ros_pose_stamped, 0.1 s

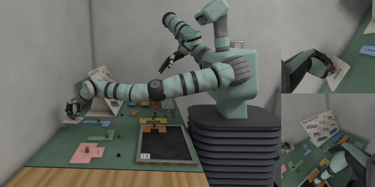R 335 -5 301, 52 50 -70, 39 -86 -33, 81, tips 13 -10 103, 18 89 104, 3 90 105. L 777 124 86, 18 -7 -98, -93 32 -19, 7, tips 12 -30 104, 20 -50 105, 5 -49 104. Base. Camera 403 1002 433, 5 -97 -25, -100 -5 0
right_pose: {position: {x: 0.3346, y: -0.0052, z: 0.3009}, orientation: {x: -0.912, y: -0.133, z: -0.316, w: 0.227}}
right_gripper: {position: 0.0806}
right_thumb: {thumb_x: 0.0126, thumb_y: -0.0103, thumb_z: 0.1033}
right_index: {index_x: 0.0178, index_y: 0.0890, index_z: 0.1043}
right_middle: {middle_x: 0.0034, middle_y: 0.0896, middle_z: 0.1053}
left_pose: {position: {x: 0.7768, y: 0.1240, z: 0.0856}, orientation: {x: -0.578, y: 0.810, z: -0.079, w: 0.054}}
left_gripper: {position: 0.0070}
left_thumb: {thumb_x: 0.0123, thumb_y: -0.0297, thumb_z: 0.1037}
left_index: {index_x: 0.0203, index_y: -0.0500, index_z: 0.1050}
left_middle: {middle_x: 0.0051, middle_y: -0.0487, middle_z: 0.1042}
base: {forward: 0.0000, left: 0.0000, turn_left: 0.000}

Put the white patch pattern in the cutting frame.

right_pose: {position: {x: 0.3338, y: -0.0053, z: 0.3015}, orientation: {x: -0.911, y: -0.133, z: -0.317, w: 0.226}}
left_pose: {position: {x: 0.7768, y: 0.1240, z: 0.0870}, orientation: {x: -0.578, y: 0.810, z: -0.080, w: 0.055}}
left_gripper: {position: 0.0000}
left_thumb: {thumb_x: 0.0128, thumb_y: -0.0375, thumb_z: 0.1010}
left_index: {index_x: 0.0187, index_y: -0.0459, index_z: 0.1031}
left_middle: {middle_x: 0.0046, middle_y: -0.0458, middle_z: 0.1027}
base: {forward: 0.0000, left: 0.0002, turn_left: 0.000}
